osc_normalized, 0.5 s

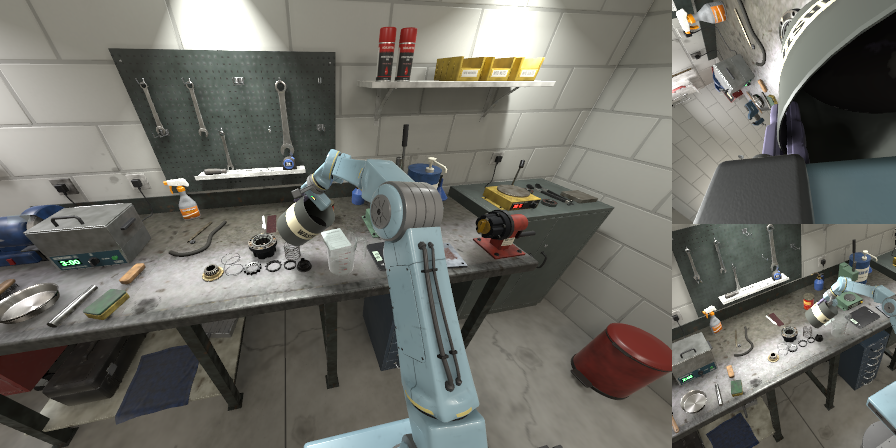R 725 173 295, 35 62 -70, -33 -61 -72, 3. Base. Camera 28 169 651, 82 -15 -55, -18 -98 0

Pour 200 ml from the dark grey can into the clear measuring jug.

[0.199, -0.212, 0.002, 0.146, -0.112, -0.293, 1.00, 0.000, 0.000, 0.000]
